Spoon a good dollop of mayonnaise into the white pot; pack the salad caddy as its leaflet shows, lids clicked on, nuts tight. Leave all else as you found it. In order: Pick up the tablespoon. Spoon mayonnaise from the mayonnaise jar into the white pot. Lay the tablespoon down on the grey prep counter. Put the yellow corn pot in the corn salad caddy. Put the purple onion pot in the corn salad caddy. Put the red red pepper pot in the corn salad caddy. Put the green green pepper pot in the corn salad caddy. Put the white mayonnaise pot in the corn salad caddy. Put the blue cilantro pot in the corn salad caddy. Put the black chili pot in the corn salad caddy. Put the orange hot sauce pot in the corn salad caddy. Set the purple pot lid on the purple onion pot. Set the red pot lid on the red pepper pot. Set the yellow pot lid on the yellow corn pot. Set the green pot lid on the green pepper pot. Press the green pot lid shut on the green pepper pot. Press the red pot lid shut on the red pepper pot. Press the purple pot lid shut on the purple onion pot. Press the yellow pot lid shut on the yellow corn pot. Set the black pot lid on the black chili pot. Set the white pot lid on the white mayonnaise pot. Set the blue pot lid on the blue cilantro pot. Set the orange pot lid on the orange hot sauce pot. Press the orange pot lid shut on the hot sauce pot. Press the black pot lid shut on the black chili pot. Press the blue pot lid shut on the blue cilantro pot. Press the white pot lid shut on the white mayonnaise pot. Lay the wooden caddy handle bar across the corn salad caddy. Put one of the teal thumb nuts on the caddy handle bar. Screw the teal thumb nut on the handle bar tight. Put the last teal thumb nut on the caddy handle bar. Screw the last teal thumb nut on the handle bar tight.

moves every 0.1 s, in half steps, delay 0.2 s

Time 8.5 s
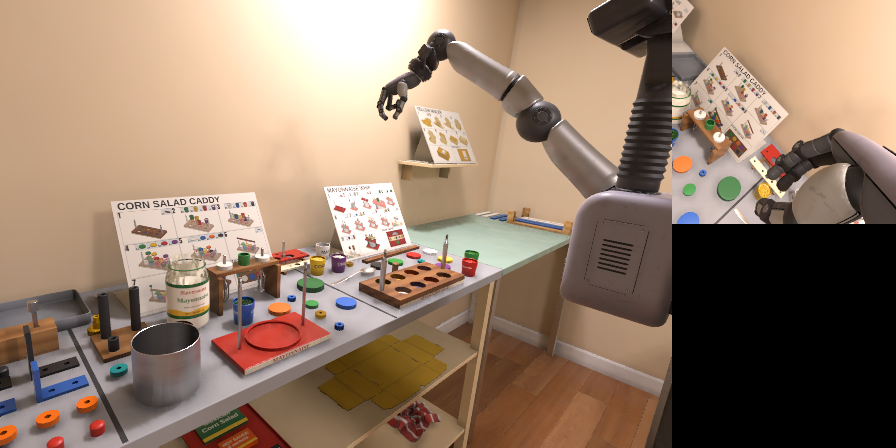C513 R530484500486594471414503552016t513525604i520554605m505554605r491534556e613483475

R444494468436474554500
R450474472430480560500
R460456480422488562500
R470438492416496564500
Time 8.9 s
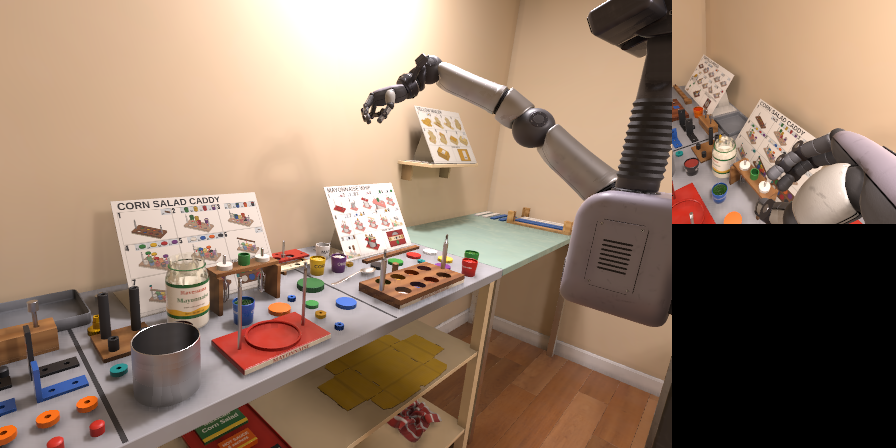C513 R518485493468569435407491536016t513525604i520554605m505554605r491534556e615487483

R484422508410504562500
R498412530406510560500
R514406552402518552500
R530408572398522544500
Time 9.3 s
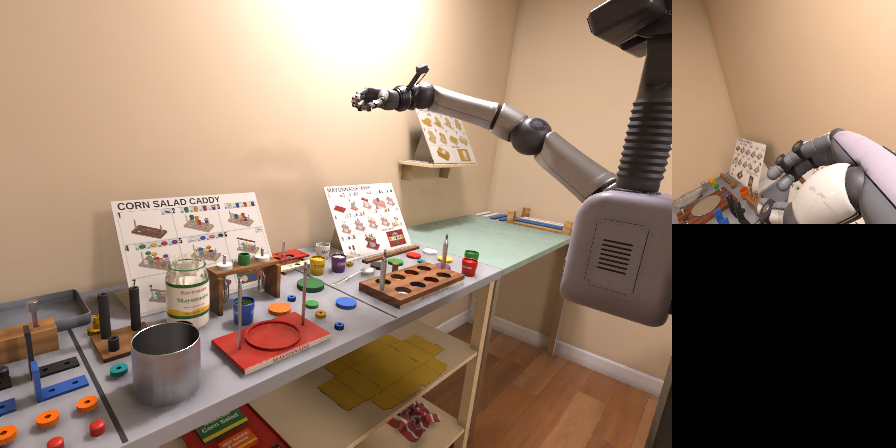C513 R514474492454525415412479541016t513525604i520554605m505554605r491534556e621493493

R546416588396524534500
R562430598394524522500e568548560
R572446600392518510500
R568474588380496498500
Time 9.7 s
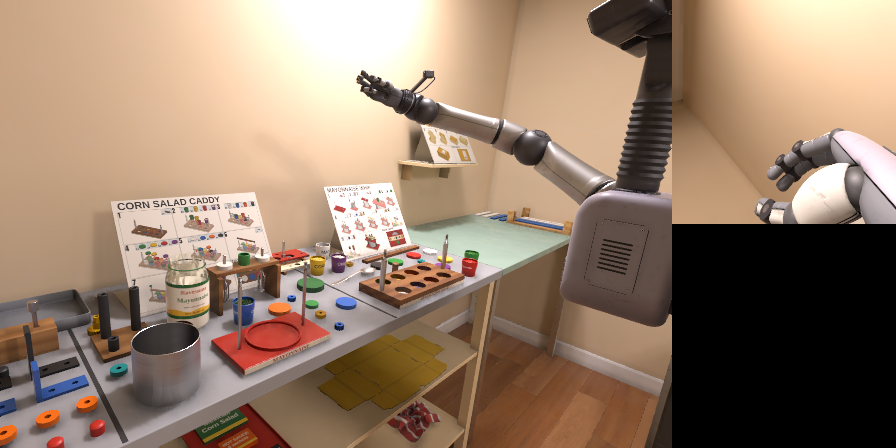C513 R518458504445465424422487562016t513525604i520554605m505554605r491534556e629500503

R550504570366468496500
R530532558352446498500
R516550550342432502500
R512562544338424504500e506582520
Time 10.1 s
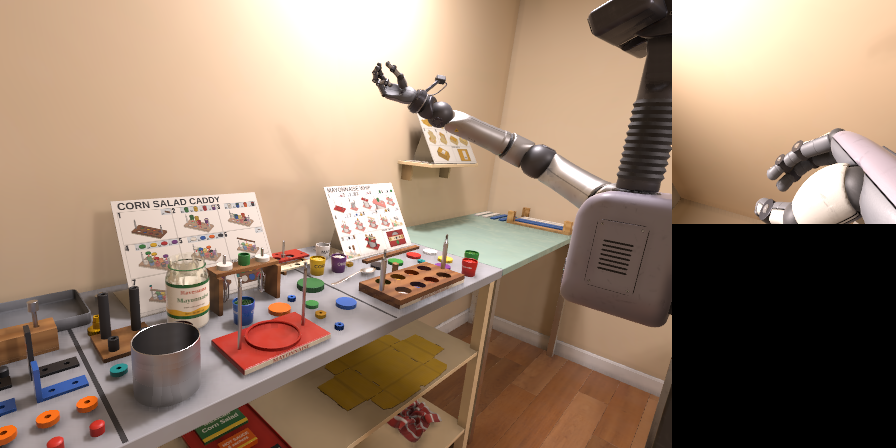C513 R529453521449420468418534547016t513525604i520554605m505554605r491534556e637511511

R502582530338420496500e504586514
R484624500356422470500e506580512
R490660496396436440500e526560514
R528678516436450418500
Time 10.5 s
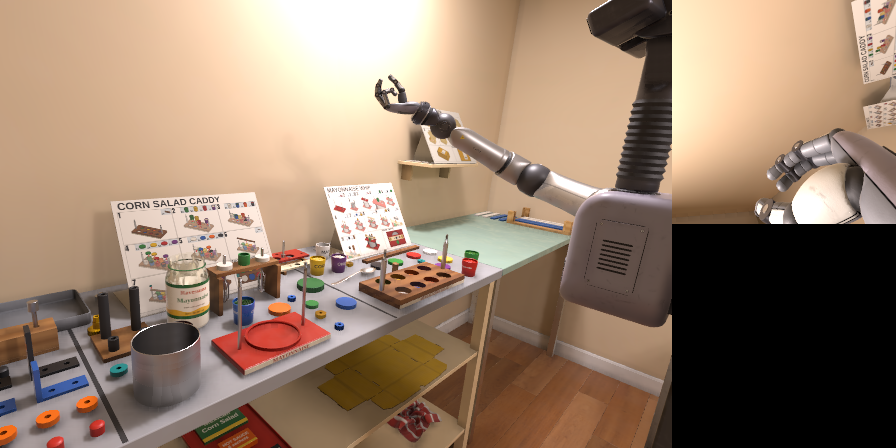C513 R530463529451414518413545480016t513525604i520554605m505554605r491534556e638524513

R582676542462460412500
R632668552470462412500m500499500
R666652542470460418500
R692634522468454426500
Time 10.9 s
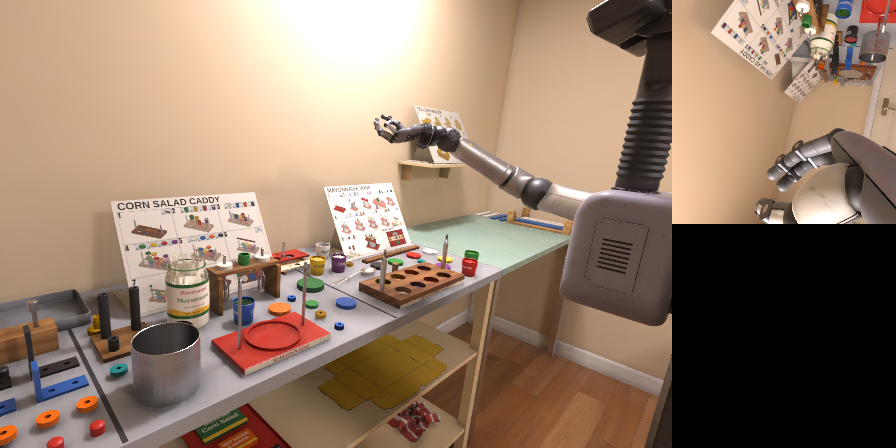C513 R534493533416453528447559439016t513525604i520554605m505554605r491534556e650530516

R714610500466450434500
R732586484464446444500
R750558482466452458500
R746524506478478476500
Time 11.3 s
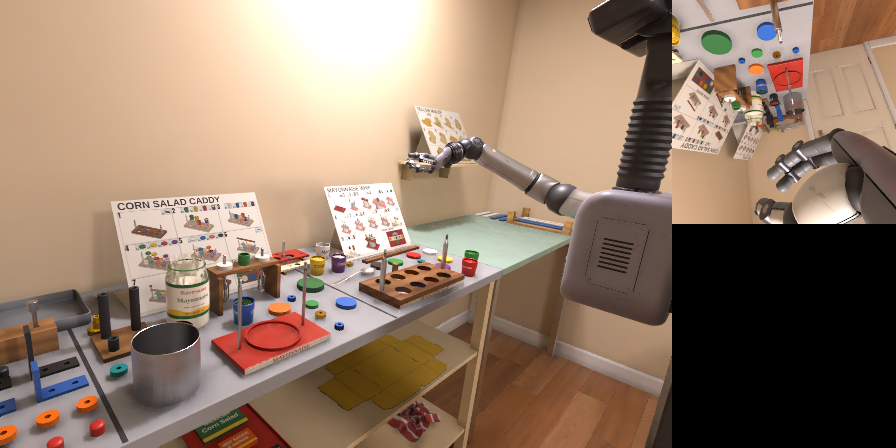C513 R569518536400498506494556418016t513525604i520554605m505553605r491534556e670532515

R732494538496512490500
R716474556514540498500
R708464556524554500500e640474404
R702460544528558498500e626480394
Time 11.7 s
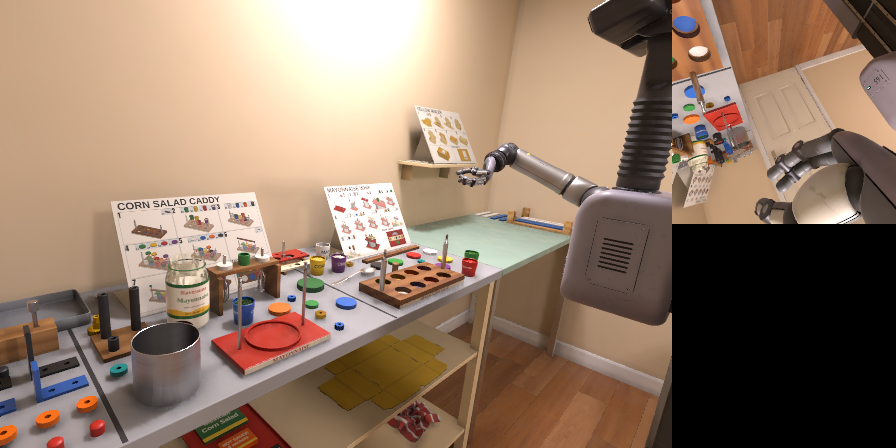C513 R607520540400508504501550413016t513525604i520554605m505553605r491534556e694529506

R698458528530558496500e610486386
R692456512530558492500e596484380
R684454496530556488500e582480376
R674450480530554486500e568474374
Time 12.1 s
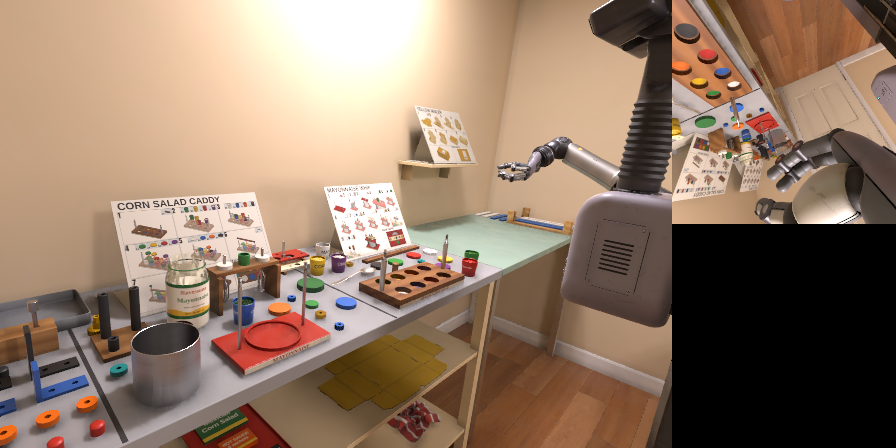C513 R636514546406507532478562424016t513525604i520554605m505553605r491534556e713526488

R664448466528552484500e556474368
R652448456528552480500e542468372
R638470456514550470500e528462380
R608516476488542460500e510448418
